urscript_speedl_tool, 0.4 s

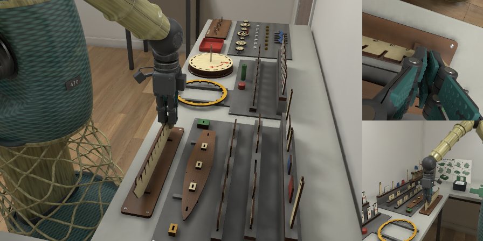R -43 516 784, -1 100 0, 23 0 97, 4. Base. Camera 591, -1 56 83, 100 1 0

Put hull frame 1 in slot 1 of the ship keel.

speedl(in_tool([0.000, 0.000, 0.025, 0.00, 0.00, 0.00]), a=5)
rq_move(255)
set_base([0.000, 0.000, 0.000])
